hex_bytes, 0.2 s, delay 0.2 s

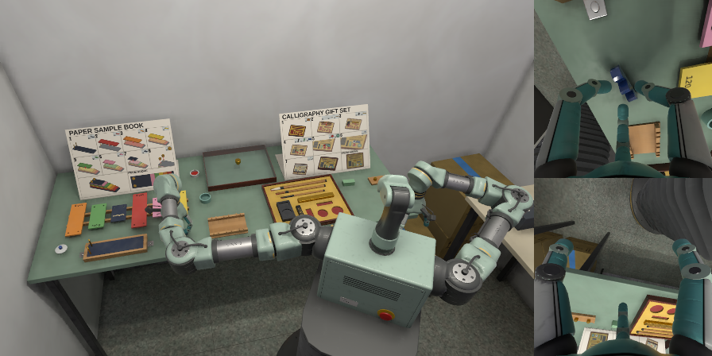R 524 1049 916, 0 100 0, -100 0 5, 142, tips 0 -82 147, 71 41 147, -71 41 147. L -328 1119 925, 0 100 -1, -51 1 86, 39, tips 0 28 147, 24 -14 146, -24 -14 147. Base. Camera 1159, 1 67 74, 100 -1 0

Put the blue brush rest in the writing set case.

8008008008008008000008008008008008008008008008007FD80283D800800800B83800800800800800800800800800800800800
